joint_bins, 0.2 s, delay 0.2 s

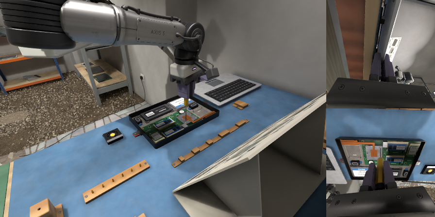R joints 91 32 -105 87 92 -76 83, 583 -172 141, 0 0 -100, -48 -88 0, 16. L joints 53 42 -94 69 -120 -37 100, 639 231 12, 75 -66 0, 0 0 100, 5. Torso joints 300. Base. Camera 659 -672 406, -26 80 -54, 96 26 -7

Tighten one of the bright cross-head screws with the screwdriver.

128 127 128 128 126 127 40 0 128 128 128 127 128 128 128 0 129 128 128 128
